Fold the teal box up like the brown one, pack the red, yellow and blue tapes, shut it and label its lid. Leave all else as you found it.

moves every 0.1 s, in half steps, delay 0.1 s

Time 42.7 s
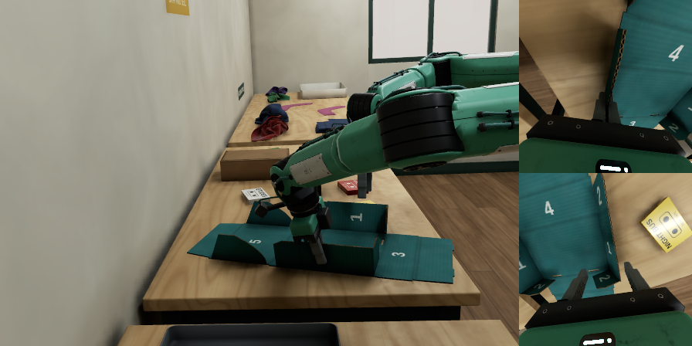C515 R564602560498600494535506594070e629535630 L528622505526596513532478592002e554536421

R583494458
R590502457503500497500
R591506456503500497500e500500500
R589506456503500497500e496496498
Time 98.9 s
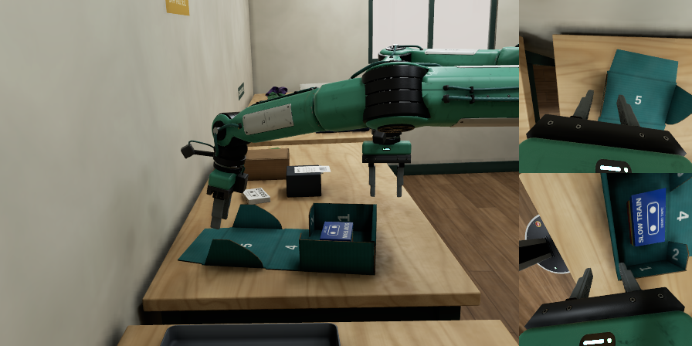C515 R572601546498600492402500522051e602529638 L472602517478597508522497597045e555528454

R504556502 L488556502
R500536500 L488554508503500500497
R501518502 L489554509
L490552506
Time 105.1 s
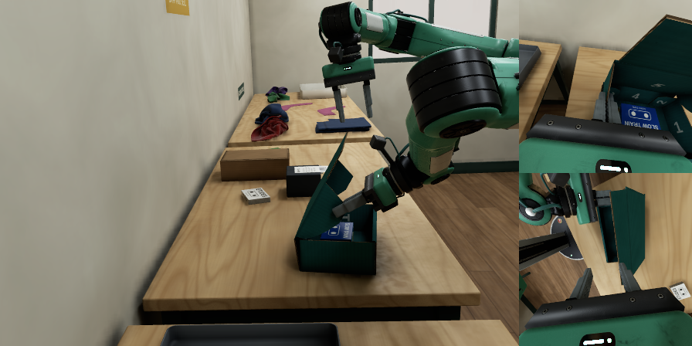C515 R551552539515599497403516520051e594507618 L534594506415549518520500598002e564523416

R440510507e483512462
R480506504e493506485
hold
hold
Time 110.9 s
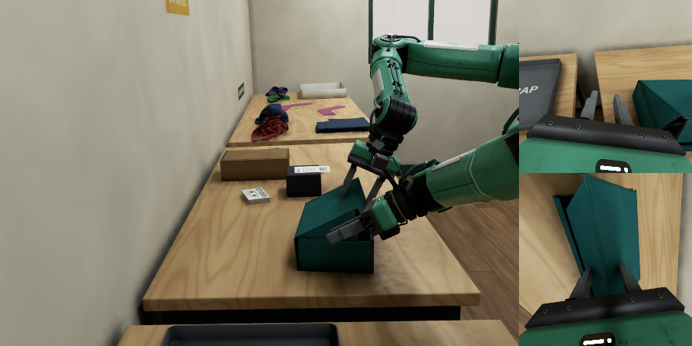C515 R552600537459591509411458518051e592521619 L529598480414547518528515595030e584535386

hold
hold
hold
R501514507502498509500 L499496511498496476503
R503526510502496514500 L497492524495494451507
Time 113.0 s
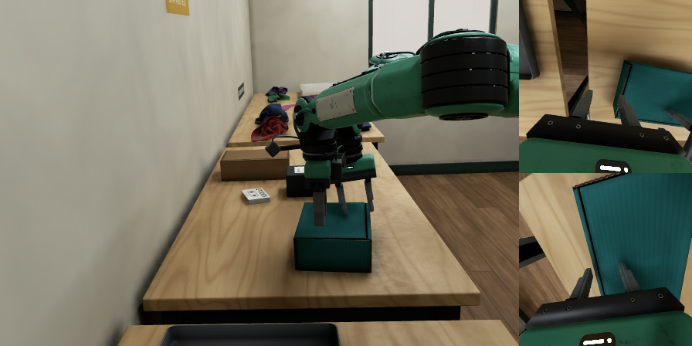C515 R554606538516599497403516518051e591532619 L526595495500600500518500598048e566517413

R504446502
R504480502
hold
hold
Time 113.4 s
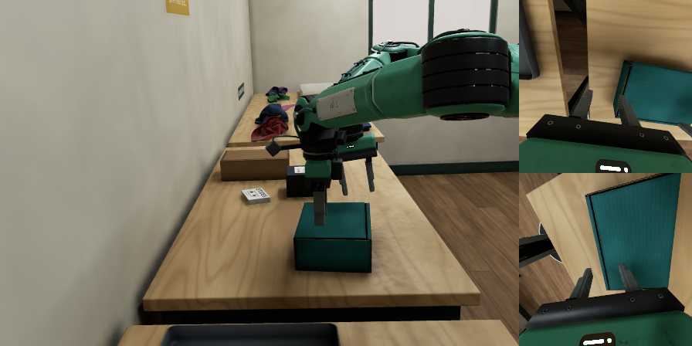C515 R555595538515599497403516518051e591526620 L526594495500600500518500598048e566517413

B499500500
B491500502
R503498500 B476501505
B461502508
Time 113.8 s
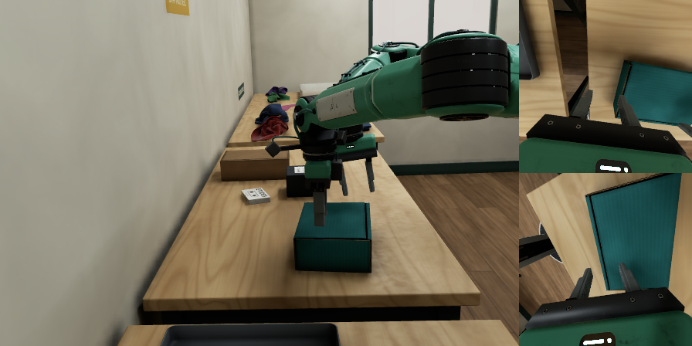C515 R555596537516599497403516518051e593526620 L527595494500600500518500598048e567517413

B451503510
B448503511
L501500502 B453503510
B465502508
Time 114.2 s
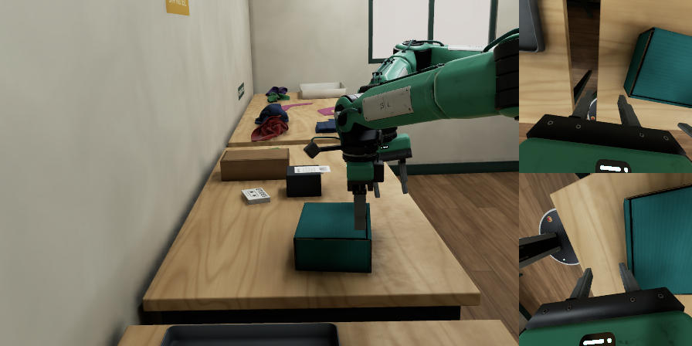C515 R575594528515599498402515515051e608526612 L548594484500600500515500599048e589517404

B482501504
hold
R495502504
hold
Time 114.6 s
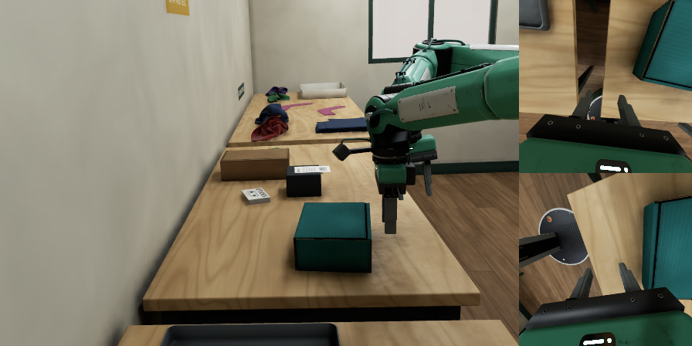C515 R583595524515599498402515514051e616526608 L557594480500600500514500599048e600518401

hold
hold
hold
hold
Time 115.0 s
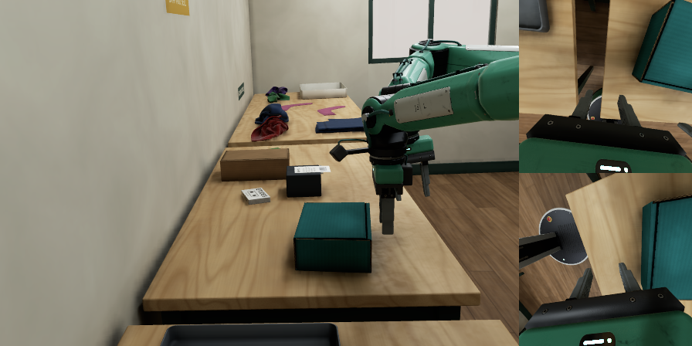C515 R583595524515599498402516514051e616526608 L556594480500600500514500599048e600517400

hold
hold
R502498509500500503500 L497498505
R496498545500500516500 L463496521500502500500
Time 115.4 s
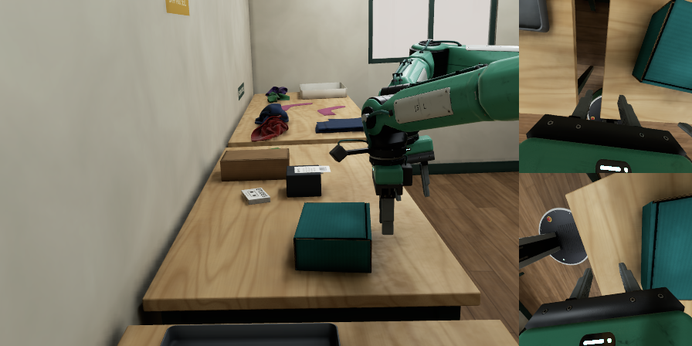C515 R582595524516599498402516514051e616526608 L556595480500600500514500599048e600518400

R486498585502498527497 L426496540
R482500608502498533500e550484589 L408498552498504501500e462510585
R483500609501498536495e557488591 L405498552
R485498605501498536500e562492589 L405496549500504503500
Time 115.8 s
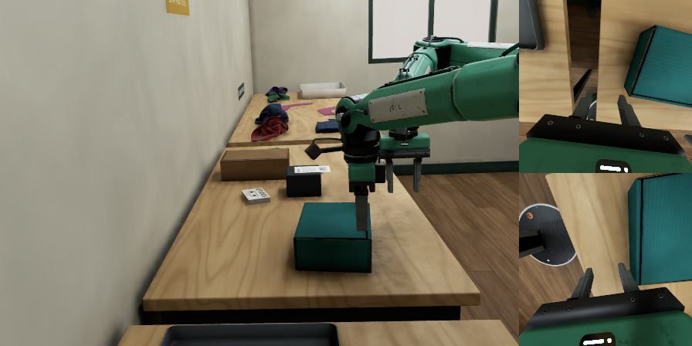C515 R580595536502600499401502513048e623523622 L545594485501600500515500599048e594519412

R485498602503498534500e566496583 L413496543
R483498604504498533500e568500576 L447498527501502502500
R483498604504498533497 L482498510
R485498602503498534500
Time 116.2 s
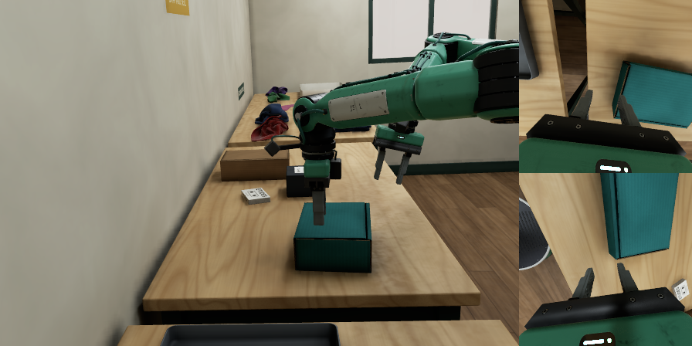C515 R576596562473596500404473511045e638522640 L526594496501600500517500599048e589522429

R485498602503500534500
R483498604503500534500
R482500605503498534496e586522555
R483500604504498536500e586522548
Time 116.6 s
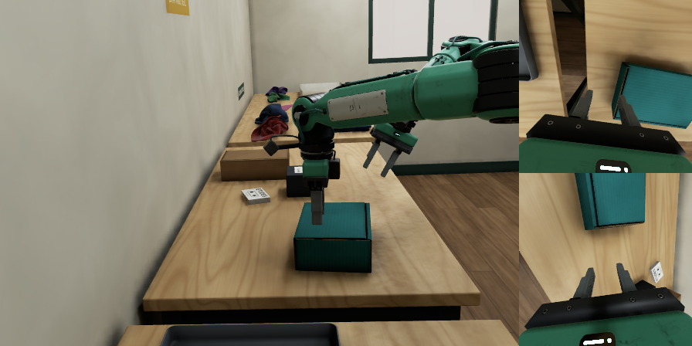C515 R572595581452588501413453510042e656526655 L526594496500600500517500598048e589522429

R485498602504498536500e585526541
R485498602503500534500e578526533
R482498605503500534496
R480496603504500536500
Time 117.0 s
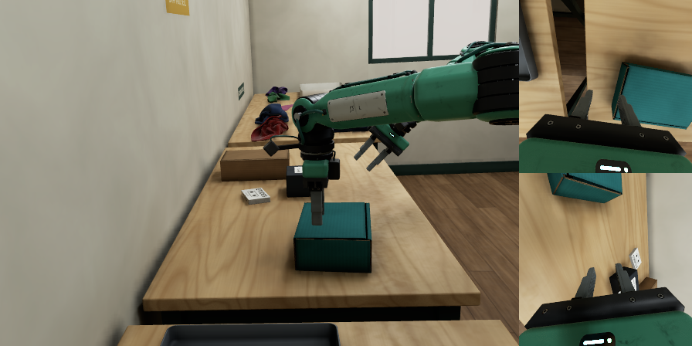C515 R568596607429571502430429507038e675531665 L526594496500600500517500598048e589523429

R483500604506500535500
R482496602504500536500
R483496601504500536497
R483498601506498535500
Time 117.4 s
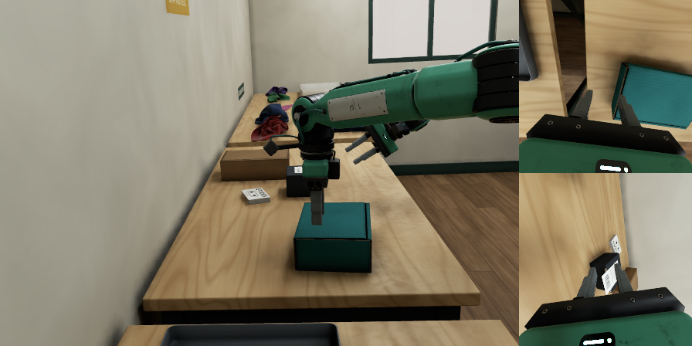C515 R563596630413550504450413505034e690538669 L525594496500600500517500598048e589522429

R484504595504498533500
R483526572504500526500
R486546546503500516500
R491534518502500509500
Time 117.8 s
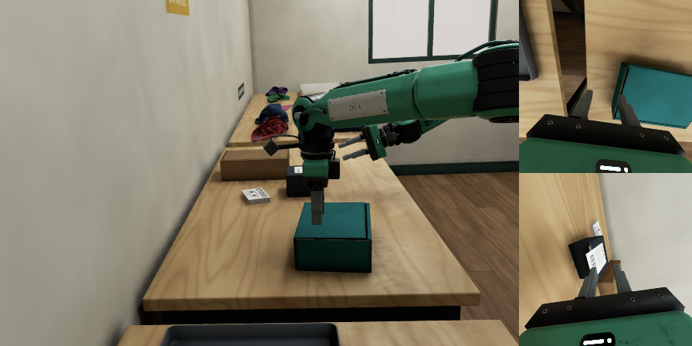C515 R559598650404529504471404502031e696547669 L526594496500600500517500598048e589522429

R498510504
hold
hold
hold
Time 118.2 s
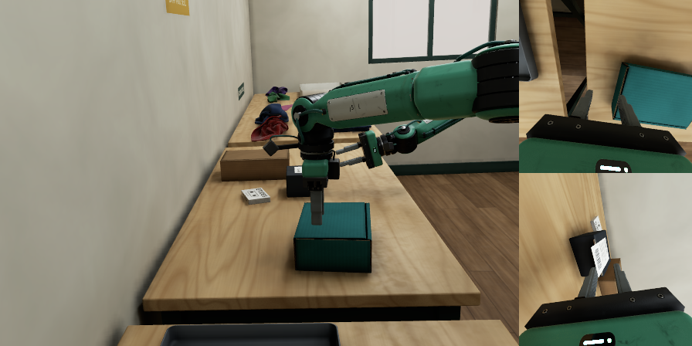C515 R558603653403526504474403501031e696552668 L525594496500600500517500598048e589522429

hold
R500496494 L502498496
R502494493 L500498494
R500494494 L500498494
hold
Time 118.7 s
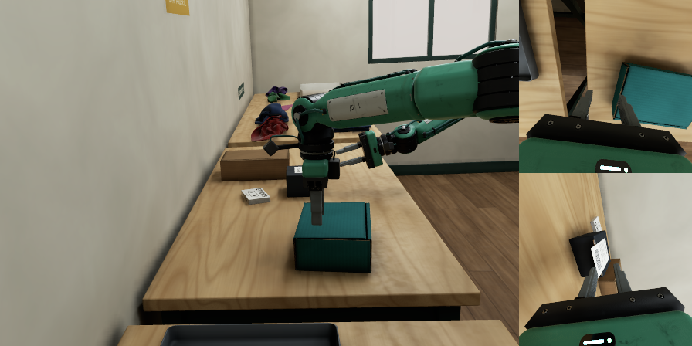C515 R558603652403526504474403501031e696552668 L525594496500600500517500598048e589522429

hold
hold
R496518498
R486536499e471526491
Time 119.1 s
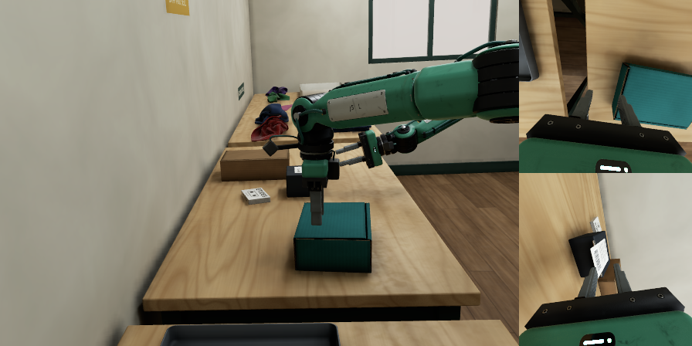C515 R558603652403526504474403501031e696552668 L525594495500600500517500598048e589522429

R475534498e464526489
R467518499
R465508499
R463502500
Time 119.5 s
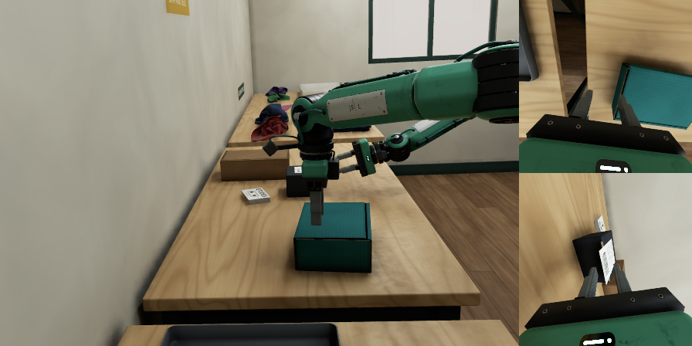C515 R552610652403526504475403501031e690556666 L525594496500600500517500598048e589522429

R479498500
R493498498
hold
R503496497500500500469
